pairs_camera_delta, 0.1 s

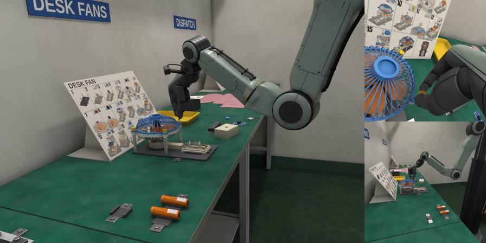R -13 -32 1044, 4 95 30, -39 -26 88, 0, tips 21 42 148, 22 69 150, 8 54 75, -13 52 67. Base. Camera 1156, -6 -97 -25

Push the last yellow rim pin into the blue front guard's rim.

position x=+0 y=+3 z=+1 grip=-1 thumb thumb_x=+2 thumb_y=+11 thumb_z=-3 index index_x=+2 index_y=-10 index_z=-3 middle middle_x=+0 middle_y=+0 middle_z=+0 ring ring_x=+0 ring_y=+0 ring_z=+0 | base forward=+0 left=+0 turn_left=+0.0
